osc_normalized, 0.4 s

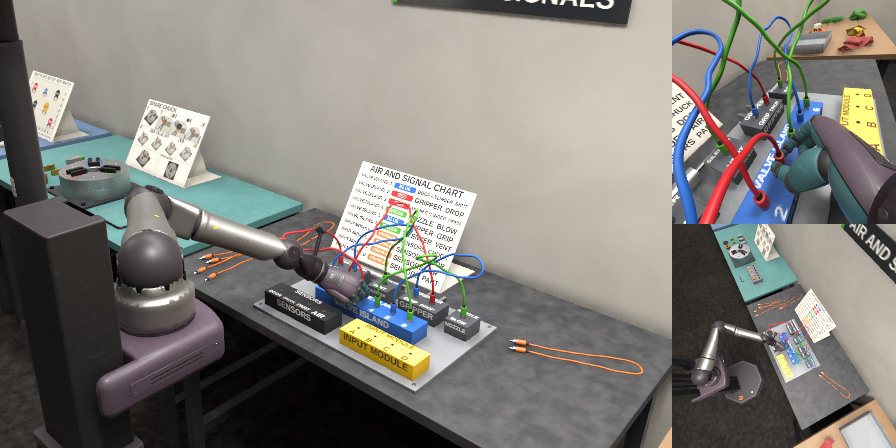R 675 19 878, 70 6 -71, 9 -100 0, 0, tips 19 37 123, 16 60 125, 7 45 63, -10 43 56, -22 42 51. Base. Camera -502 -912 1726, 69 60 -40, 66 -75 2

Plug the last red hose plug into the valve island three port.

[0.003, 0.006, 0.010, 0.000, 0.000, 0.000, 0.99, 0.000, 0.000, 0.000, 0.000, 0.000, 0.000, 0.000, 0.000, 0.000, 0.000, 0.000, 0.000, 0.000, 0.000, 0.000, 0.000, 0.000, 0.000]
